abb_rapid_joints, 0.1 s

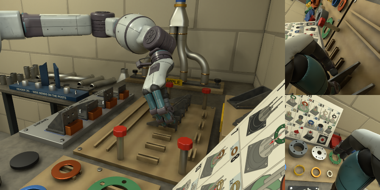R joints 137 34 -72 101 71 -97 63, 774 -60 322, 0 0 -100, 100 -1 0, 119, tips 21 -14 152, 30 130 154, 6 130 155. L joints -49 110 76 86 122 -41 -78, 845 467 40, 47 9 -88, -33 94 -8, 14, tips 21 -41 153, 29 -75 154, 6 -76 154. Torso joints 323. Base. Camera 1164 31 295, -66 68 -33, 71 70 2
T_ROB_R: MoveAbsJ [136.6,34.2,-72.0,100.5,70.7,-97.2,62.5], vmax, fine, tool0;
T_ROB_R: g_MoveTo 119.0;
T_ROB_R: Set_thumb [21.3,-13.6,151.9];
T_ROB_R: Set_index [29.9,129.6,153.6];
T_ROB_R: Set_middle [5.7,130.3,154.5];
T_ROB_L: MoveAbsJ [-48.6,110.1,76.4,86.3,121.8,-40.7,-77.7], vmax, fine, tool0;
T_ROB_L: g_MoveTo 14.2;
T_ROB_L: Set_thumb [21.5,-40.8,153.3];
T_ROB_L: Set_index [29.5,-75.1,154.5];
T_ROB_L: Set_middle [5.5,-75.7,154.0];
Set_torso [323.2];
Set_base [0.0,0.0,0.0];

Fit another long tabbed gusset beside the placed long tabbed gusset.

T_ROB_L: MoveAbsJ [-48.5,110.1,76.3,86.4,121.6,-40.6,-77.5], vmax, fine, tool0;
T_ROB_L: g_MoveTo 12.2;
T_ROB_L: Set_thumb [21.5,-42.8,153.3];
T_ROB_L: Set_index [29.5,-74.1,154.5];
T_ROB_L: Set_middle [5.5,-74.7,154.0];
Set_base [0.1,0.0,0.0];
